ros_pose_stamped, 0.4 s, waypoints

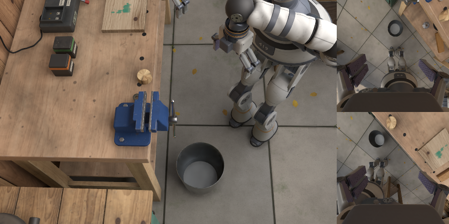R 320 -250 1135, 0 0 -100, 0 -100 0, 120. L 339 55 1135, 0 0 -100, 0 -100 0, 120. Camera 839 434 2064, -24 -37 -90, -74 67 -8
right_pose: {position: {x: 0.3203, y: -0.2496, z: 1.1353}, orientation: {x: 1.000, y: 0.000, z: 0.000, w: 0.000}}
right_gripper: {position: 0.1200}
left_pose: {position: {x: 0.3393, y: 0.0553, z: 1.1354}, orientation: {x: 1.000, y: 0.000, z: 0.000, w: 0.001}}
left_gripper: {position: 0.1200}

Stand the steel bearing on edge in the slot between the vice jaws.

right_pose: {position: {x: 0.3675, y: -0.2463, z: 1.0958}, orientation: {x: 0.996, y: 0.073, z: 0.042, w: -0.031}}
right_gripper: {position: 0.0690}
left_pose: {position: {x: 0.3522, y: 0.0534, z: 1.1273}, orientation: {x: 0.996, y: -0.020, z: -0.020, w: 0.088}}
left_gripper: {position: 0.0754}
